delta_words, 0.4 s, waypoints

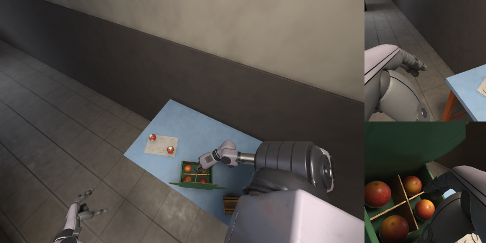R 139 854 196, -8 99 9, -89 -3 -45, 96, tips 15 -12 123, 26 105 125, 5 102 126, -11 40 66, -27 38 59. L -378 682 5, 37 81 46, 79 -1 -61, 96, tips 15 12 123, 26 -105 124, 5 -106 125, -11 -40 66, -27 -38 60. Base. Head -60 58. Camera 980, 0 85 53, 100 0 0

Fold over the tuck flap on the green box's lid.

R left 14 up 8 away 2 tipnear 4 cw 3 tipright 1 close 11t500508502i499489501m500491500r500500499l500500499 L right 20 near 15 tipaway 4 ccw 1 tipright 2 close 9t500492501i499508501m500508500r500500500l500500500 B500500500
